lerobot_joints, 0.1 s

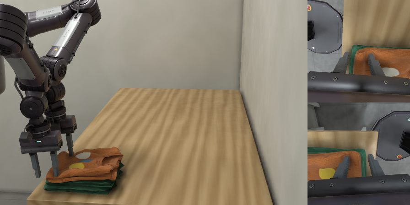R joints 106 20 -127 128 -57 -12 96, 325 -81 860, 10 1 -100, -99 -9 -10, 44. L joints 106 16 -126 127 -58 -10 108, 322 66 862, 10 1 -100, 99 6 10, 44. Torso joints 736. Base. Camera 793 -1164 1393, -13 95 -27, 99 13 -1
{"right_j1.pos": 106.0, "right_j2.pos": 20.1, "right_j3.pos": -126.9, "right_j4.pos": 127.7, "right_j5.pos": -56.8, "right_j6.pos": -11.6, "right_j7.pos": 95.8, "right_grip.pos": 40, "left_j1.pos": 106.2, "left_j2.pos": 15.6, "left_j3.pos": -125.8, "left_j4.pos": 126.5, "left_j5.pos": -57.5, "left_j6.pos": -10.3, "left_j7.pos": 107.9, "left_grip.pos": 40, "t1.pos": 735.7, "forward.pos": 0.0, "left.pos": 0.0, "turn_left.pos": 0.0}

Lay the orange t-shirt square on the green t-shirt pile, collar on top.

{"right_j1.pos": 105.8, "right_j2.pos": 19.9, "right_j3.pos": -126.3, "right_j4.pos": 127.8, "right_j5.pos": -57.4, "right_j6.pos": -9.7, "right_j7.pos": 96.2, "right_grip.pos": 40, "left_j1.pos": 106.0, "left_j2.pos": 15.7, "left_j3.pos": -125.3, "left_j4.pos": 127.1, "left_j5.pos": -57.7, "left_j6.pos": -9.3, "left_j7.pos": 108.4, "left_grip.pos": 40, "t1.pos": 735.6, "forward.pos": 0.0, "left.pos": 0.0, "turn_left.pos": 0.0}
